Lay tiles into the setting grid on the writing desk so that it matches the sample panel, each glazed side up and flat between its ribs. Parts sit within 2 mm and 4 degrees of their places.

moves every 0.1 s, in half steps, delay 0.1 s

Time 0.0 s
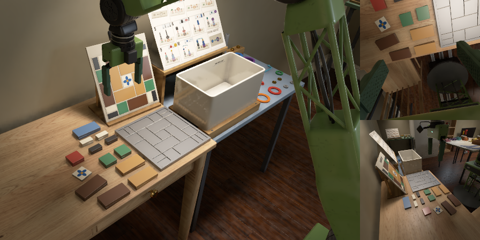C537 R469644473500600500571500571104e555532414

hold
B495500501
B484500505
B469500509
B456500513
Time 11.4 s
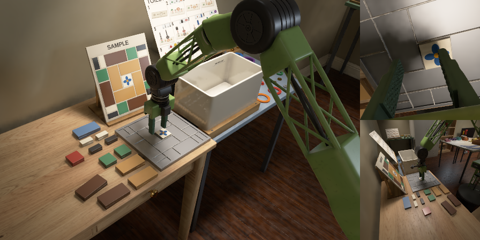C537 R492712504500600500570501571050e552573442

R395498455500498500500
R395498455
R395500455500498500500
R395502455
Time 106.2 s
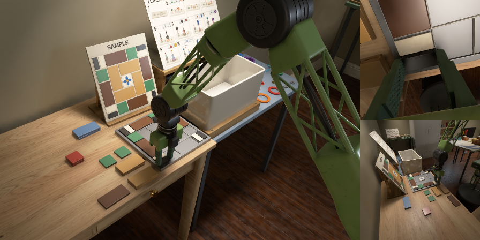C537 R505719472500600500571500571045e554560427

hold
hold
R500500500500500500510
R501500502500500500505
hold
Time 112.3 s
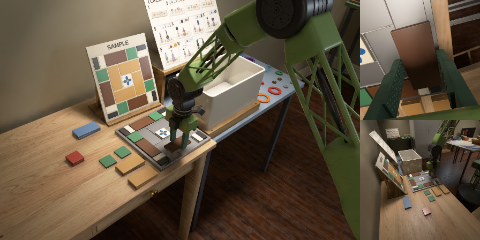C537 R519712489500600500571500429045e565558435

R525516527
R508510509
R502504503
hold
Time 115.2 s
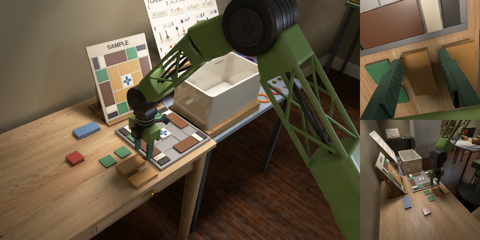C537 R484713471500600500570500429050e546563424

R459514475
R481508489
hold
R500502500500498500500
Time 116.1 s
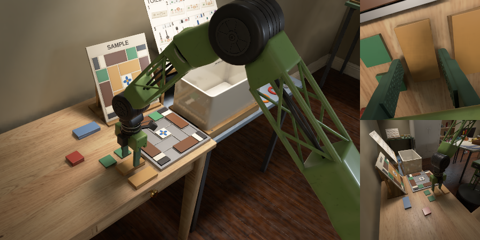C537 R476715466500600500571500429050e539567420

R500522500
R500512500
R500504500
hold
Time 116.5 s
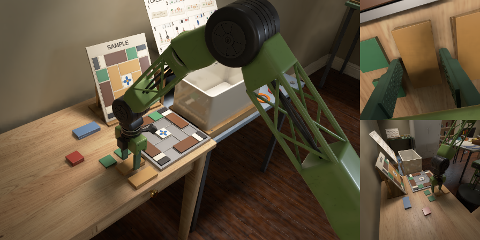C537 R476719466500600500571500429053e538569421

hold
hold
R500500500500500500482
hold
hold
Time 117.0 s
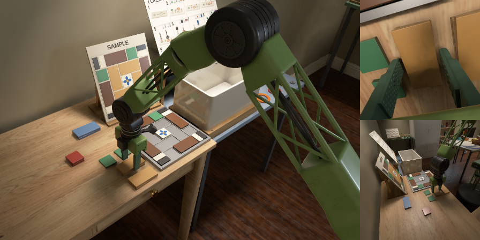C537 R476720466500600500571500429051e538569421

hold
hold
hold
R500490500
R500472500
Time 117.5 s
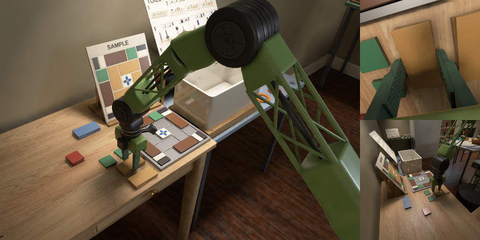C537 R476720466500600500571500429045e538569421

R505460511
R514462532
R525474563
R536484594
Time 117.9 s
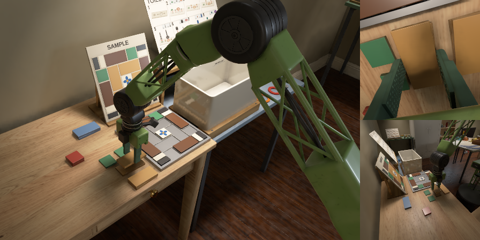C537 R478713469500600500571500430045e541566421

R545492614
R547496620
R547500620
R549504619
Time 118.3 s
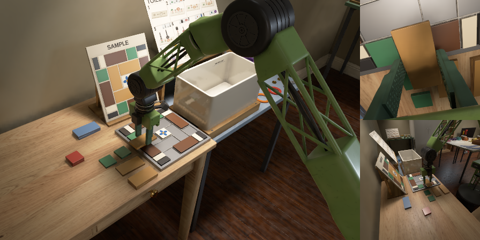C537 R486710491500600500571500429045e548569434

R547508613
R540514603
R531518578
R520520547
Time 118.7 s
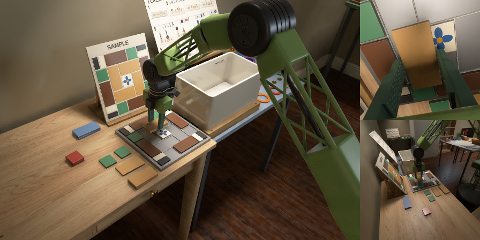C537 R496712516500600500571500429045e554576448

R509512520
R502506506
hold
hold
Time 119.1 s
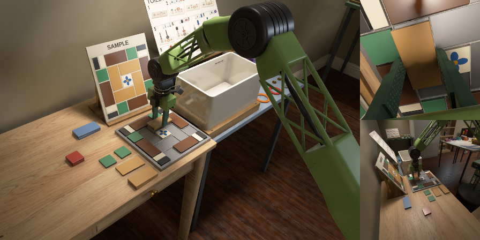C537 R499715522500600500571500429045e556580452

hold
R502508499
R503516501
R501516502
R500508500
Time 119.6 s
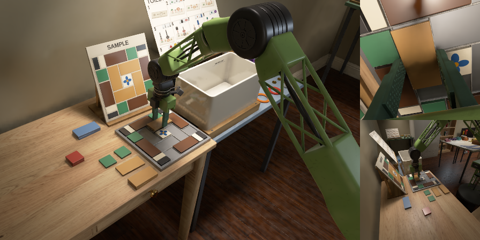C537 R499717522500600500571500429045e555581453

hold
R500500500
hold
hold
R500500500500502500510
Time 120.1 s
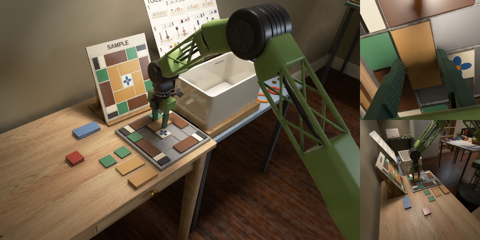C537 R499718522500600500571500429045e555581453

R500500500500500500503
R500498500
R500484500
R498472497
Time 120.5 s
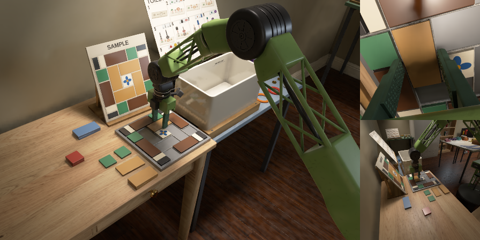C537 R499718522500600500571500429048e555581453

R486472483
R472484466
R450492440
R435494421
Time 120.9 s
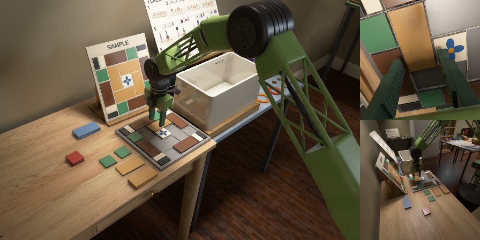C537 R495713517500600500571500429048e554578450

R425496410
R427498409
R426500408
R426502408498498501500
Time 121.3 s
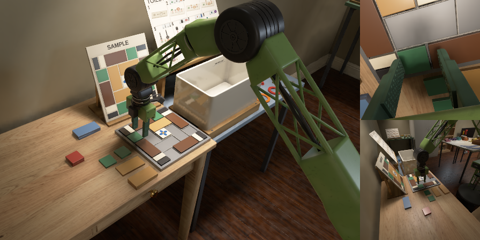C537 R479712498500600500571500429048e545576439

R427502409
R428506411
R433514418
R443522430
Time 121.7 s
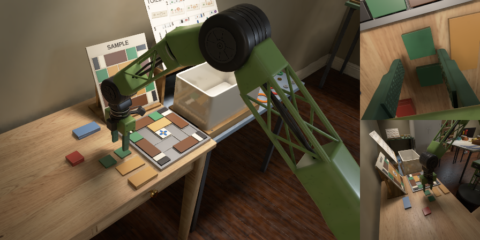C537 R463713478500600500571500430048e536575427

R460524452
R478520474
R492510491
hold
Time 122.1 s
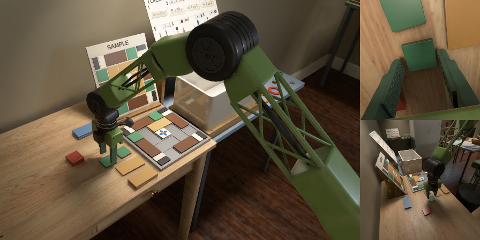C537 R456718469500600500571500430048e529578421

hold
hold
R500512500500504500504
R500524500500508500500
R498524501
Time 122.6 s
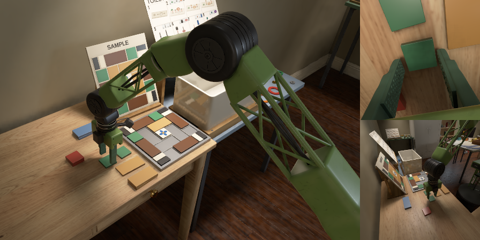C537 R456718469500600500571500429049e528579422

R500514500
R500506500
hold
hold
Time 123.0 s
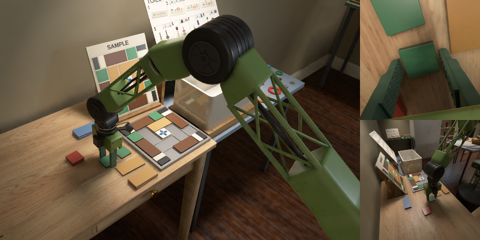C537 R456722469500600500569500428052e527581422

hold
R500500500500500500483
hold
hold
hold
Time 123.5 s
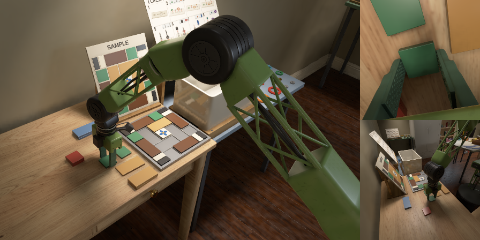C537 R456722469500600500569500428046e527581422

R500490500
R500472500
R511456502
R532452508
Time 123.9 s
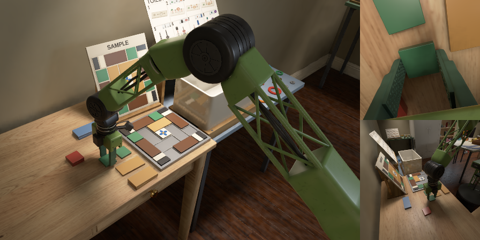C537 R456719469500600500569500428045e528580422

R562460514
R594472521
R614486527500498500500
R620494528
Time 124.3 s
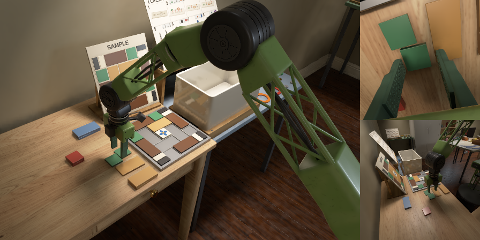C537 R468711472499600500569500428041e538570422

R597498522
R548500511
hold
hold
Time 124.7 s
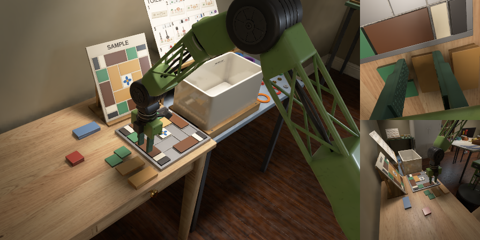C537 R488710477499600500570501428035e548563426

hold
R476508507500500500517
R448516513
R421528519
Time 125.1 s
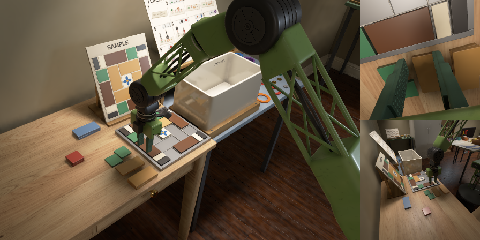C537 R486711477499600500570501428035e547564426

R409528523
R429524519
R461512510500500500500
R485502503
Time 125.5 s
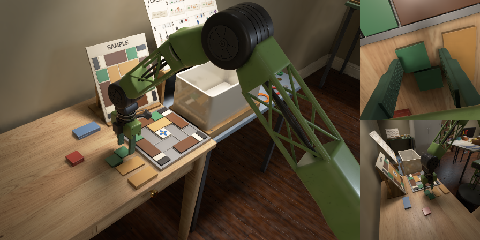C537 R469717481500600500570500428052e537576429

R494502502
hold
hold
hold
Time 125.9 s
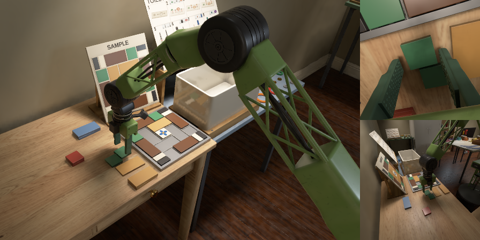C537 R467717482500600500570500428052e535577429

hold
R500514500502496499500
R500528500502492499500
R500528500
R501516502500498500500
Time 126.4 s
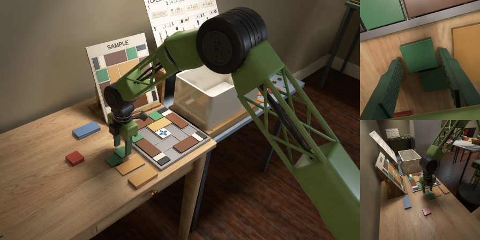C537 R467720482500600500572500430052e534579430

R500508500
hold
hold
hold
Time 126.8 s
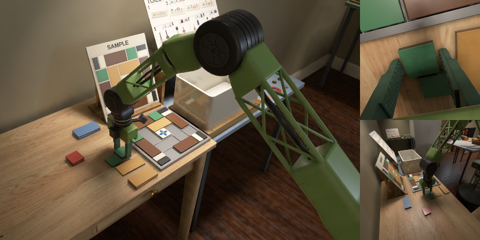C537 R467722482500600500572500431052e534580430

R500500500500500500483
hold
hold
hold
